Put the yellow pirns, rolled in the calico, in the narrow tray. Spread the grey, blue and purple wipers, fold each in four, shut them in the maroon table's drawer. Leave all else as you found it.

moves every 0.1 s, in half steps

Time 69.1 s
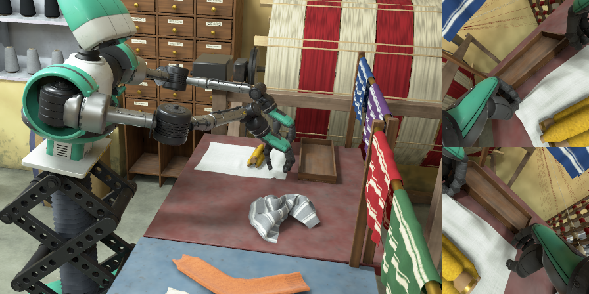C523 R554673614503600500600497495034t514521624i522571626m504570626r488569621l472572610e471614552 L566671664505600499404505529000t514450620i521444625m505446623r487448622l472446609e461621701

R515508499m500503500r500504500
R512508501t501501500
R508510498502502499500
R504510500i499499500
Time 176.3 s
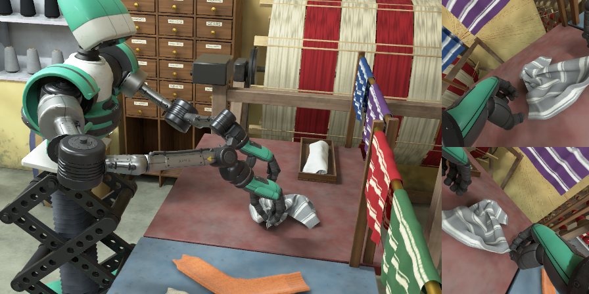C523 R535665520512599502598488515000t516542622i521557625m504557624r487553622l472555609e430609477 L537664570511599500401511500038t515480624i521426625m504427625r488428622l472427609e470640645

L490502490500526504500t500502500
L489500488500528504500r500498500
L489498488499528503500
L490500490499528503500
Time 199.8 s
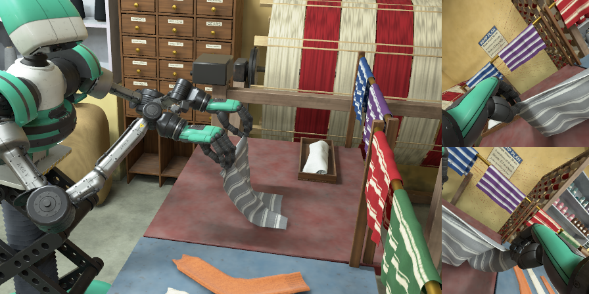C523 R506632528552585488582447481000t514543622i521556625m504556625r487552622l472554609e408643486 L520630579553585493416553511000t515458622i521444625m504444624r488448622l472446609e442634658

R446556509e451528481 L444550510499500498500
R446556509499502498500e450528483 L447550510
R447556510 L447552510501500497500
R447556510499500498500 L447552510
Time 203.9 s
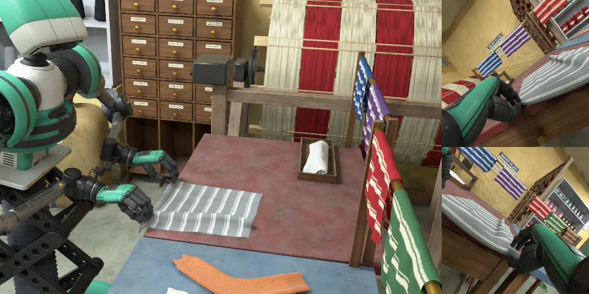C523 R452677538562577485575436482022t515528624i521565625m504565626r487566622l472568609e360655475 L467675589564576492424564510000t515458622i521444625m504444624r488448622l472446609e407648682

hold
R496498500t500495500i500505500m500506500r500506500l500506500
R492498502t500491500i500509500m500510500r500509500l500509500
R486496503
R481496503
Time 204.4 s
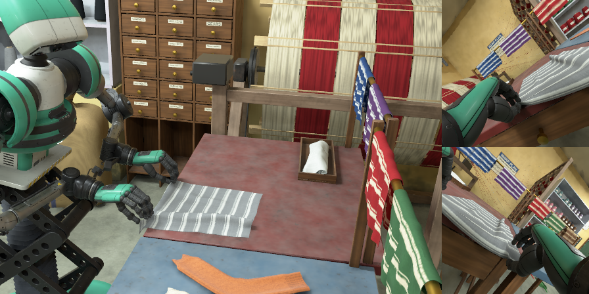C523 R450677538562577485575436482037t515521624i521573626m504573626r487573622l472576609e359655475 L467675589564577492424564510000t515458622i521444625m504444624r488448622l472446609e407648682

R472492503m500501500
R469486505501500502500
R478470505502500508500
R492466502504502512500e511500499
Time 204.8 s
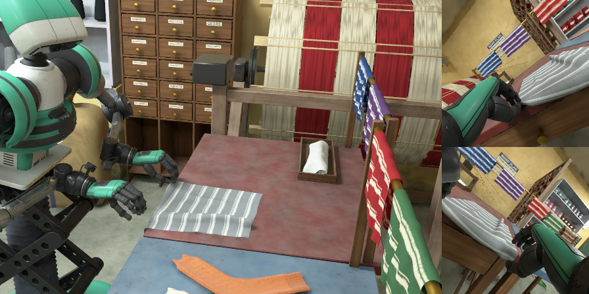C523 R445674539561578485576438482040t515519624i521574626m504574626r487575622l472577609e357654474 L467675589564576492424564510000t515458622i521444625m504444624r488448622l472446609e407648682

R501476502502502508500 L500500500
R503492501500500504500
R500500500
hold
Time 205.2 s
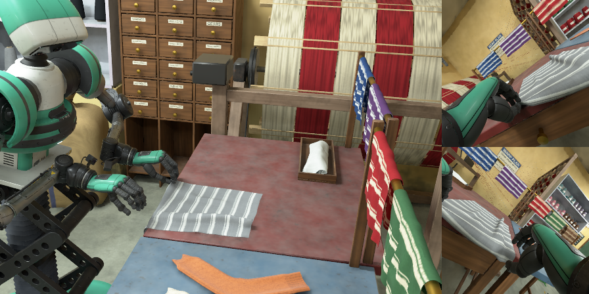C523 R445671539557581486579441481040t515519624i521574626m504574626r487575622l472577609e358654474 L467675589564577492424564510000t515458622i521444625m504444624r488448622l472446609e407648682

hold
hold
R504498500
R511494499
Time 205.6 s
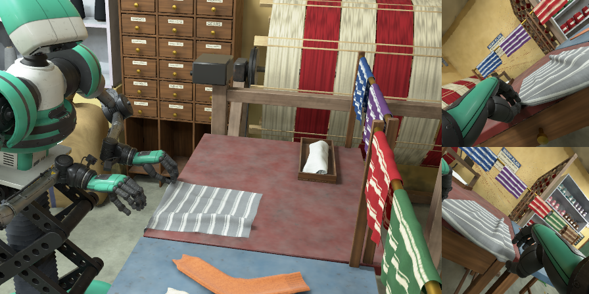C523 R445671539557581486579441481040t515519624i521574626m504574626r487575622l472577609e358654474 L467675589564577492424564510000t515458622i521444625m504444624r488448622l472446609e407648682

R522490495
R533486494501500497500
R545482492501498497500
R553478490
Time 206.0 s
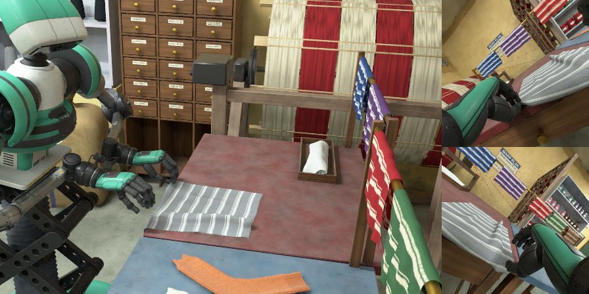C523 R453668538558580487578440482040t515519624i521574626m504574626r487575622l472577609e362655475 L467675589564576492424564510000t515458622i521444625m504444624r488448622l472446609e407648682

R563476487
R571478485502498504500e547498502
R584482483502498512500e561496504
R593488480504498520500e574496511
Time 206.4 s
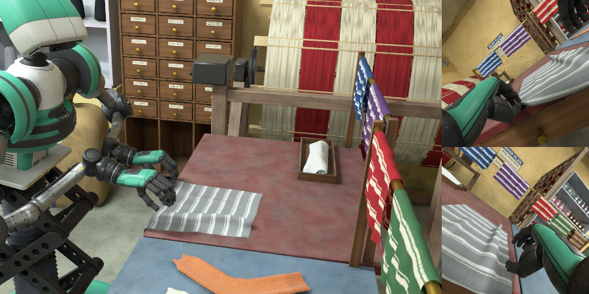C523 R468665534554584488582445482040t515519624i521574626m504574626r487575622l472577609e371654475 L467675589564576492424564510000t515458622i521444625m504444624r488448622l472446609e407648682

R601494480506498528500e580496518
R601498480508498532500e584492521
R601498480508498532500
R601500480508498532500
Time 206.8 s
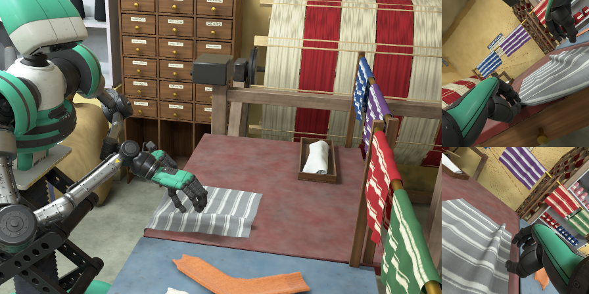C523 R488665531534594493592465481040t515519624i521574626m504574626r487575622l472577609e388653480 L467675589564577492424564510000t515458622i521444625m504444624r488448622l472446609e407648682

R601502480508496532500
R596506480508496532500
R584518483506498528500
R566528487503500523500
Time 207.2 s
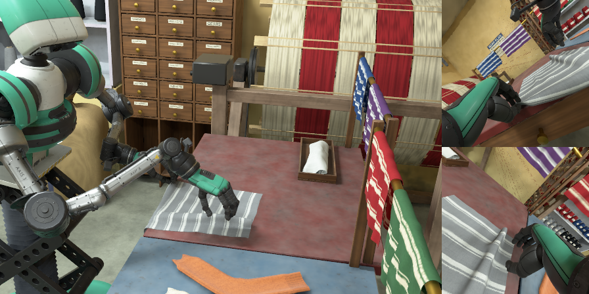C523 R506668527513599498597487482040t515519624i521574626m504574626r487575622l472577609e405648487 L467675589564576492424564510000t515458622i521444625m504444624r488448622l472446609e407648682

R547538491502500517500
R533540494501500511500
R518536495501500506500
R508526498
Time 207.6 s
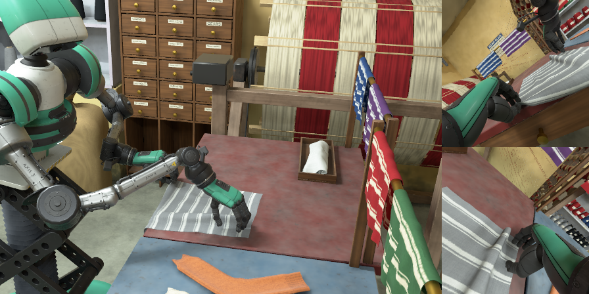C523 R512675526505600499598495482040t515519624i521574626m504574626r487575622l472577609e411646492 L467675589564577492424564510000t515458622i521444625m504444624r488448622l472446609e407648682

R502518499
R500514500
R499510498
hold
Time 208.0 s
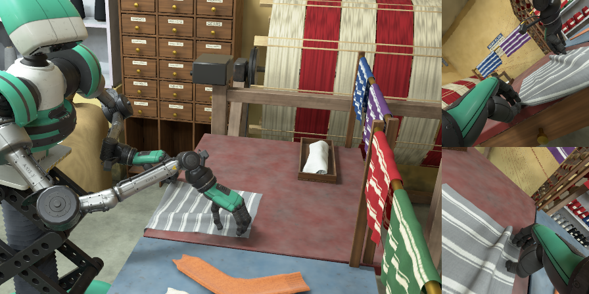C523 R512677526506600499598494482040t515519624i521574626m504574626r487575622l472577609e410647493 L467675589564576492424564510000t515458622i521444625m504444624r488448622l472446609e407648682

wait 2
R501504497
R501504493
R502504490
R503504485
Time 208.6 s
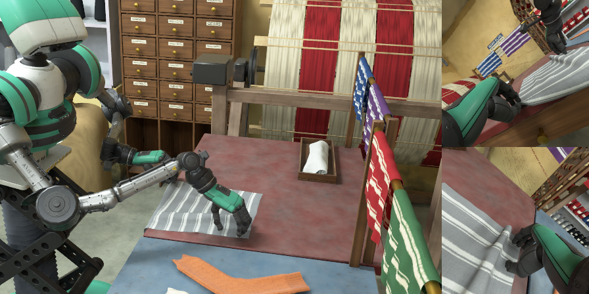C523 R512677525506600499598494482040t516519624i521574626m504574626r487575622l472577609e410647492 L466675589564576492424564510000t515458622i521444625m504444624r488448622l472446609e407648682

R505504484t498501501e499494489
R504504482
R504504482
R504504482
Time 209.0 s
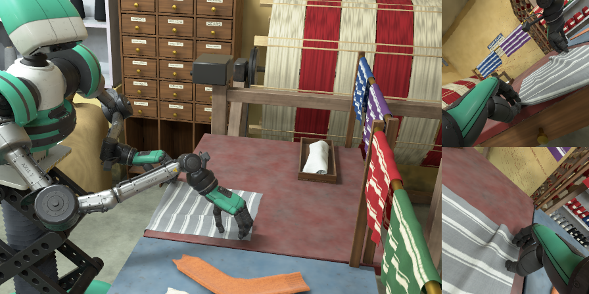C523 R513677522506600499598494482040t516519625i521574626m504574626r487575622l472577609e410645491 L466675589564576492424564510000t515458622i521444625m504444624r488448622l472446609e407648682

R504504482
R502504483
R501504486
R502504490t498500499
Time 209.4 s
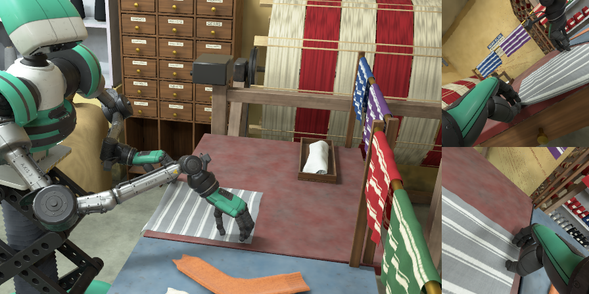C523 R513677519506600499598494482040t515520625i521574626m504574626r487575622l472577609e410645490 L467675589564576492424564510000t515458622i521444625m504444624r488448622l472446609e407648682

R501504493
hold
R501504497
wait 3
R502504499 L502500499
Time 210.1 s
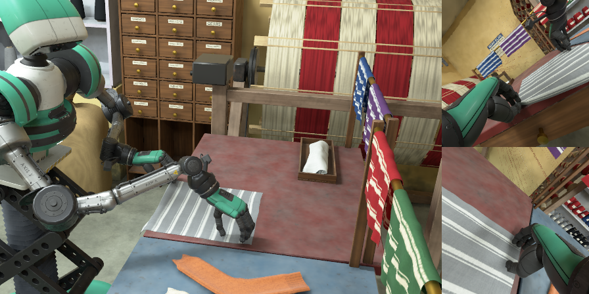C523 R514677519506600499598494482040t515519624i521574626m504574626r487575622l472577609e410645490 L467675589564576492424564510000t515458622i521444625m504443624r488448622l472446609e407648682

R504504500 L504500498
R507504501 L506500499
R509504500 L506500499
R512504501t500501500 L508500498
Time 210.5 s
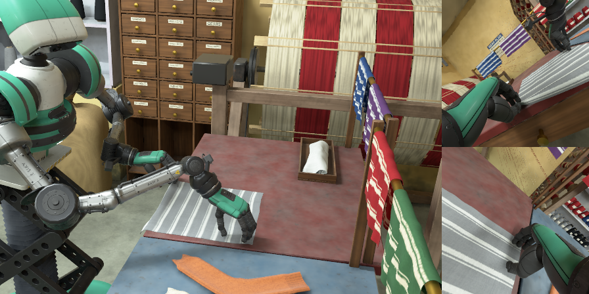C523 R515677519506600499598494482041t513518624i521574626m504574626r487575622l472577609e411644490 L467675589564576492424564511000t515458622i521444625m504443624r488448622l472446609e407648681

R512504501 L508500498
R510504502t501502501 L506500499
R507504501t502502501 L504500500
R504504500
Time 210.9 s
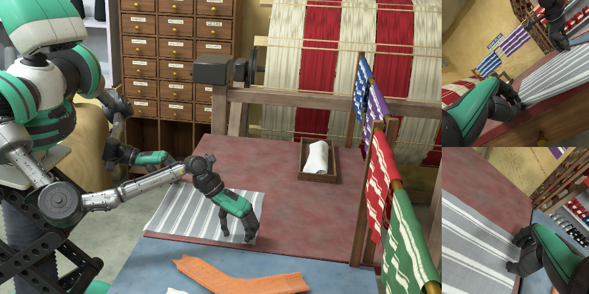C523 R517677519505600499598495482041t513518625i521574626m504574626r487575622l472577609e412644492 L469675589564576492424564510000t515458622i521444625m504444624r488448622l472446609e408648681

Rt503503500
hold
Rt502503499
Rt502503499
hold
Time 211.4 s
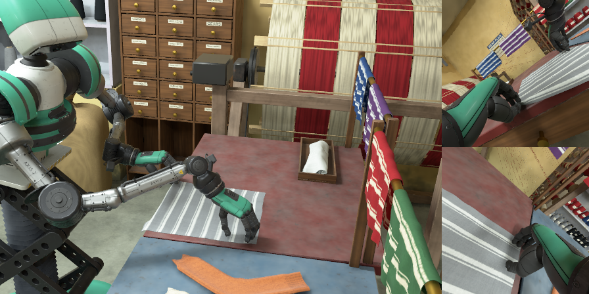C523 R517677519505600499598494482039t515520624i521574626m504574626r487575622l472577609e412644492 L469675589564576492424564510000t515458622i521444625m504443624r488448622l472446609e408648681

hold
hold
R500500500 Lt501497499i500504499m501500500r500498500l500499501
R498496501t501500501 L498500501t500506501i500496500m500493501r499491501l499491501
R496488502501500497500 L496498502t500518502i500486500m500487500r500483501l498484501
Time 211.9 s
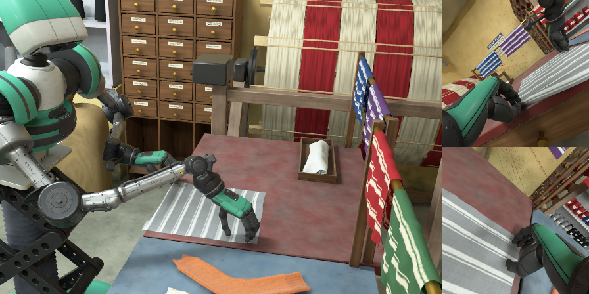C523 R517677519506600499598494482038t516521624i521574626m504574626r487575622l472577609e412644492 L469675589564577492424564511004t515460622i521443625m504440625r487443622l472441610e408648681

R490480503499500494500 L494498501t500522502i500484500m500488500r500480500l500485500
R471472504498500488500t499499500 L493498499i500486500m500488500r500487499
R447470510495500482500 L491500500r500493499l501491499
R419476514496500475500 L489498501l501494499
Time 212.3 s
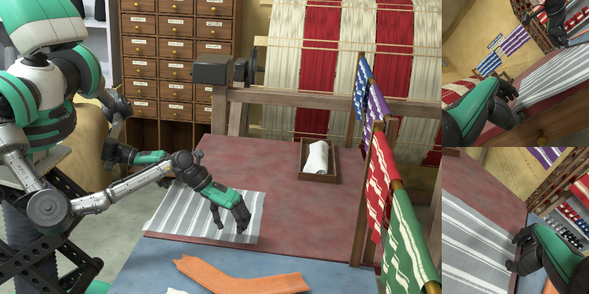C523 R510671520516599497597484482039t515520625i521574626m504574626r487575622l472577609e407646488 L467675589564577492424564510039t515480624i521426625m504426625r487426622l472426610e407648681

R399484520495500469500 L490498503
R388490524493500465500e397528451 L490498503r500499500
R387490526493500465500e398518457 L489498501
R387492526494500467500e399512463 L489498501
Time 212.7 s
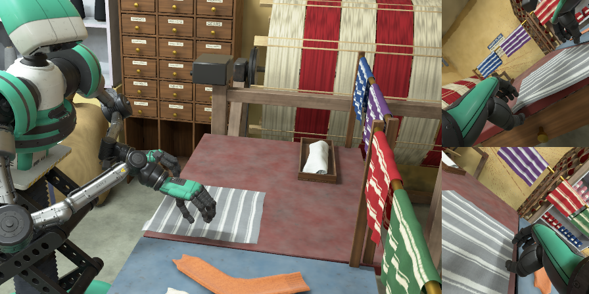C523 R489668525539592493590460483039t515520625i521574626m504574626r487575622l472577609e387652478 L465674590564576492424565510040t515480624i521426625m504426625r487425622l473423609e406648682

R388492524494500467500e398508471 L489500501499500498500
R388494524493500465500e401502476 L489502501
R391494524494500467500 L489502501498502496500
R399502522494500472500 L489502501498504496500
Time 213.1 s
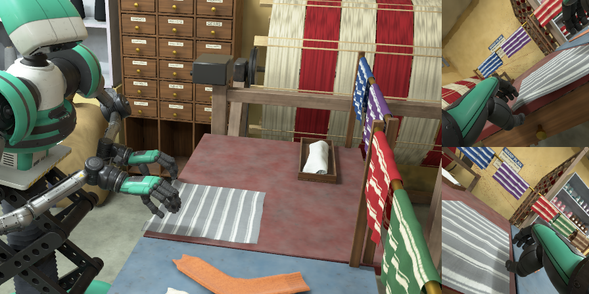C523 R467666529559580489578440485039t515520625i521574626m504574626r487575622l472577609e367653473 L463675590565575490426566510040t515480624i521426625m504426625r487425622l473423609e405648683

R411508520495500478500 L490502503500504496500
R427516516496500484500 L492504502499504494500
R441520513498500488500 L492506502499504494500
R455518508498500492500e471488493 L492506502499502494500
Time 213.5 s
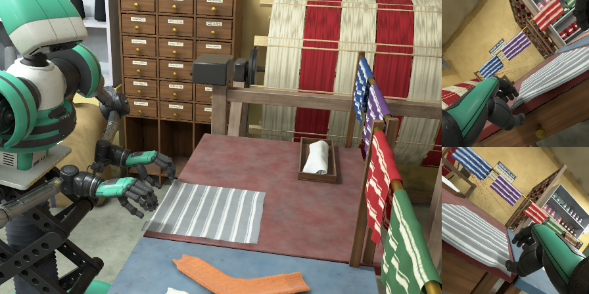C523 R453669532568572488571431486039t515520625i521574626m504574626r487575622l472577609e354651472 L461676590568573488428569512040t515480624i521426625m504426625r487425622l473423609e404646684

R465514507499500494500 L494504501500502496500
R477510503498500496500 L496502500500502496500
R486508503
R492504502
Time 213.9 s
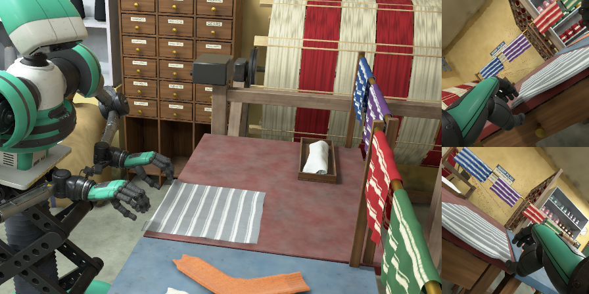C523 R449670533570571487569429487039t515520625i521574626m504574626r487575622l472577609e351649471 L461676590570571487430571513040t515480624i521426625m504426625r487425622l473423609e403646685

R496502502500500500500
R500500500
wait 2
R500502500t500502500i500499500m500499500r500497500l500497500 Lt500497500i500503500m500504500r500504500l500503500
R499504498t500508498i500496499m500498499 L503500501t500495499i500501500m500501500
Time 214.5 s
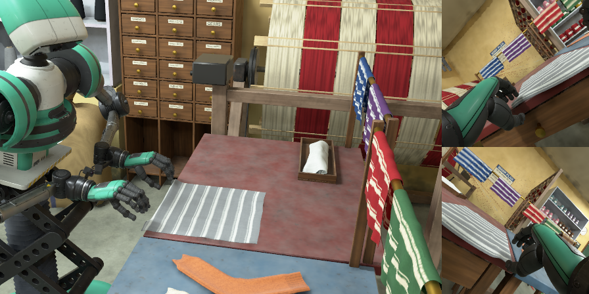C523 R449671533570570487569429487039t515520625i521574626m504574626r487574622l472576609e351650471 L461676590569571487430571513039t515480624i521426625m504426625r487426622l473424609e403646685

R501508497t500503500i500497500m500497500r500498500l500499500 L505500502t500498500m500501500r500502500
R503512496499500498500t500505499r500499500l500499500 L508500502499500498500t500498500m500501500r500501500
R503518496t501509498i500495499m500497499 L508500502t500492499i500504500m500503500
R502522495t500499500i500499500m500499500 L511500503t500501500i500499500m500499500
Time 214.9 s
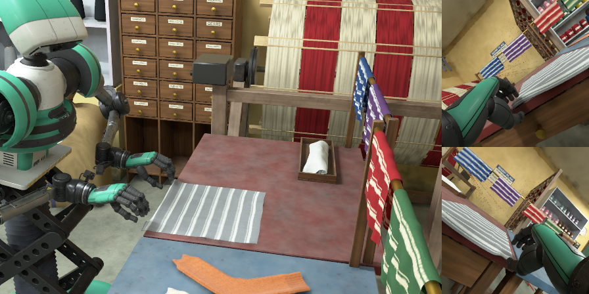C523 R449673532570570486569428487029t516527623i521570625m504571625r487572622l472574609e350650471 L462676591570570487431571513033t515476624i521428625m504429625r487429622l473426609e404646685

R502522495501500497500 L512500505t500494499i500503500m500502500
R503522494t499497502i500500501m500499501r500497500l500497500 L514502504499500498500t500501501i500501500m500502500r500502500l500503500
R506520494t500500501i499500500m499500500r500496500l500495500 L513502502i500504500m500504500r500503500l500504500
R509516495t500508498i500496499m500498499r500496500 L512504501501500502500t500502501i500499500m500499500r500503500
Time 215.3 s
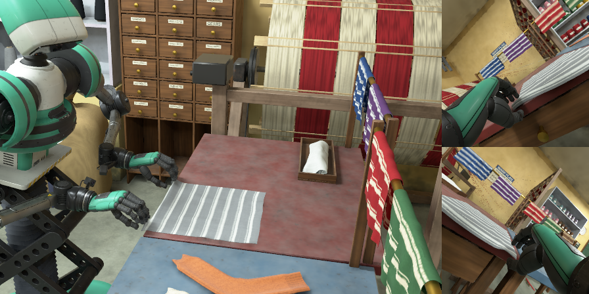C523 R450678531571569487568428487029t515525625i521569625m504570625r487569622l472571609e350650471 L465676591571570487431572512028t515474624i521430625m504431625r487430622l472429609e404645685

R513510495t500502500i500499500m500499500 L510506502501500506500t500494499i500503500m500502500
R516506496499500503500t500508498i500495499m500497499 L510506502502500508500t500499500i500501500
R514504497501500506500t500497501i500500501m500499501 L510506502501500511500t500497499i500501500m500501500r500503500l500503500
R512504498503500510500t500501500i500499500m500499500 L509508500502500512500t500492498i500504499m500503499r500504500l500504500
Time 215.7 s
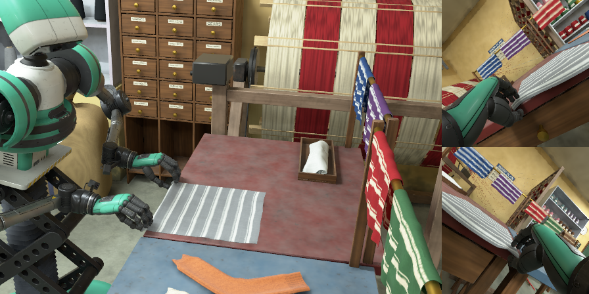C523 R453679530570570487569429487020t515531623i521565625m504568625r487567622l472569609e351651472 L467678592567573488428568513025t515471624i521432625m504432625r487432622l472431609e405645685

R511504499504500512500t500506499i500497500m500498500 L508508498502500512500t500502500i500501500m500501500r500499500l500499500
R507502501501500511500t500498501i501500500m500499500 L505506497503500510500r500498500l500498500
R504502500502500508500i500501500m500499500 L504502498501500506500i500499501m500499501
R502500499500500504500 L502502499t500503501
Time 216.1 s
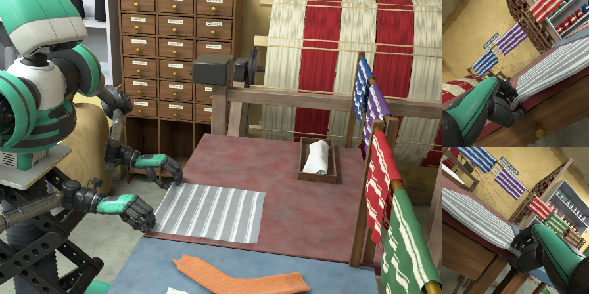C523 R454680530565575488574434486021t515530624i521566625m504567625r487567622l472569609e353651472 L468679591561578489423562514025t515472624i521433625m504433625r487432622l472431609e406645685

R502500499t500497500 Le507496501
hold
R500500500501500502500
hold
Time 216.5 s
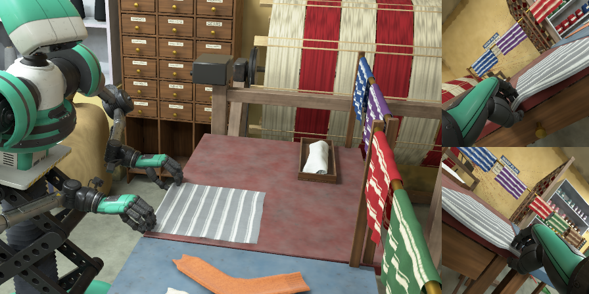C523 R455681530564576488575435486024t515527624i521567625m504567625r487567622l472569609e353651472 L468680591561578488423562514026t515474624i521432625m504432626r487432622l472431609e407644685

hold
hold
R502498499500500504500t500502500r500496500l500496500 L503498501501500506500t500497500i500502500m500501500r500505500l500505500
R504494500501500511500t500506499i500498500m500499500r500495500l500495500 L504494500501500511500t500493498i500504499m500502499r500506500l500506500
